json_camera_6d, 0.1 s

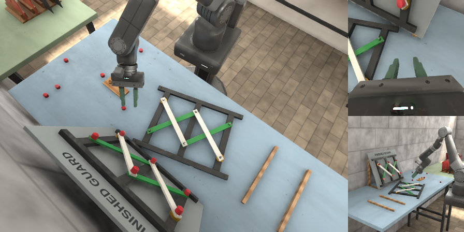R -173 -50 730, -6 88 47, -100 -6 -2, 36. Camera 1564, 5 -40 -91
{"arm": {"position": [-0.173, -0.050, 0.730], "rotation": [-0.009, 0.469, -0.883, -0.998, -0.061, -0.022], "gripper": 0.036}}

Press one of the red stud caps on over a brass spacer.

{"arm": {"position": [-0.201, -0.055, 0.745], "rotation": [-0.060, 0.470, -0.881, -0.991, -0.131, -0.002], "gripper": 0.036}}
